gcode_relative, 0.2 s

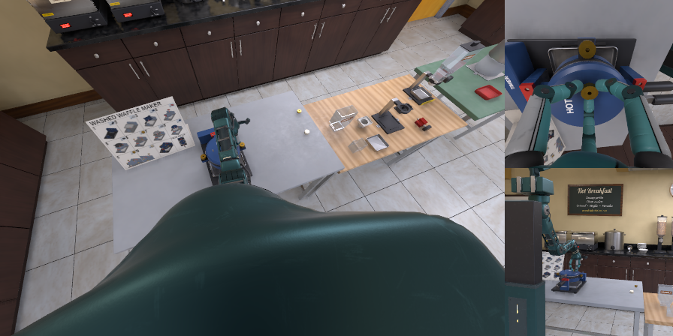R 589 -60 172, -9 5 -99, -89 45 10, 25, tips 0 -20 152, 18 10 153, -19 11 153. Base. Camera 88 -18 901, 41 -13 -90, -30 -95 0

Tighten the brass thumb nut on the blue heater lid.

G91 G1 X0.0 Y0.6 Z0.1 A0.0 B-0.2 C-23.2 S7.6
M100 (thumb) 0.0 9.1 -3.8
M100 (index) -10.1 -5.7 -4.9
M100 (middle) 10.8 -5.9 -5.9
